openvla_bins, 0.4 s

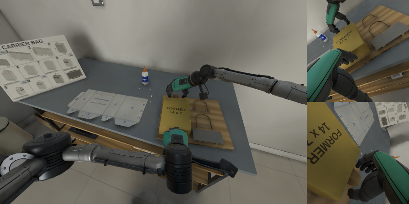R 130 -34 647, 5 44 90, -99 -11 10, 56, tips 14 12 124, 21 82 125, 4 83 125, -13 83 121, -27 85 109. L 92 177 430, 7 67 74, -15 74 -65, 96, tips 15 12 123, 21 -106 124, 4 -106 125, -13 -107 121, -28 -104 102. Base. Head 0 34. Camera 493, 0 -71 -70

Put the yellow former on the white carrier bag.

129 135 140 128 128 128 149 128 128 128 128 128 128 128 128 128 128 128 128 128 128 128 129 125 140 128 129 128 255 128 128 128 128 128 128 128 128 128 128 128 128 128 128 128 128 128 128 128 128
